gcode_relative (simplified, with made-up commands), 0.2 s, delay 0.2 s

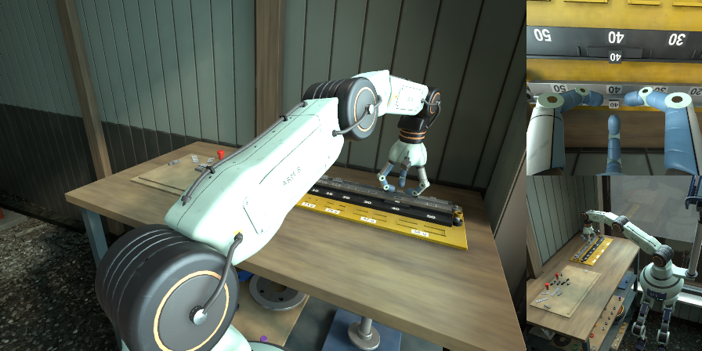R -234 -678 42, 1 -5 -100, 88 -48 3, 34, tips 0 -25 132, 21 12 133, -21 12 132. Base. Camera -247 171 414, 43 -81 -40, -88 -47 0

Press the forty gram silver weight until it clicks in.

G91 G1 X0.2 Y-0.4 Z-1.6 A-0.2 B0.1 C-0.2 S21.5
M100 (thumb) 0.0 1.7 0.0
M100 (index) -1.7 -1.7 0.1
M100 (middle) 1.4 -1.7 0.0
